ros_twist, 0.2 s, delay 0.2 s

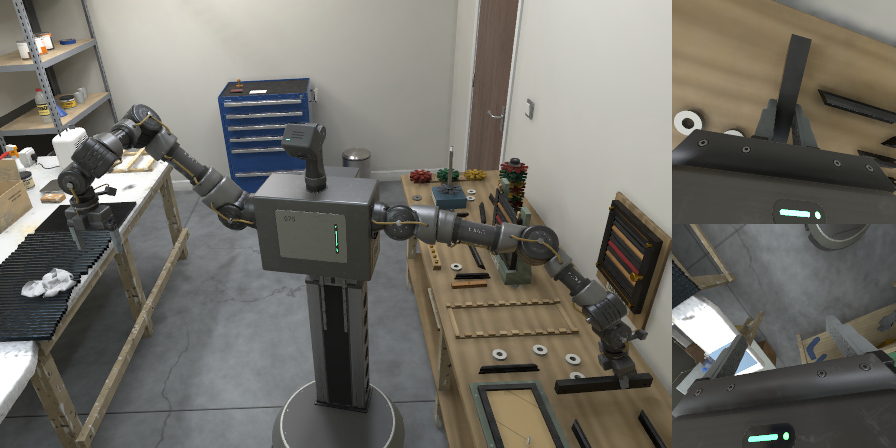R 378 -537 1279, 0 0 -100, 0 100 0, 110. L 175 911 846, -10 33 -94, 96 29 0, 22. Base. Camera 1379 420 2001, -84 -23 -49, -24 97 -5

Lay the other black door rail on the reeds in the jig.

right_twist: {linear: {x: 0.000, y: 0.000, z: 0.000}, angular: {x: 0.00, y: 0.00, z: 0.00}}
right_gripper: {position: 0.110}
left_twist: {linear: {x: 0.038, y: -0.050, z: 0.081}, angular: {x: 0.00, y: 0.00, z: 0.00}}
left_gripper: {position: 0.000}
cmd_vel: {linear: {x: 0.000, y: 0.000}, angular: {z: 0.00}}
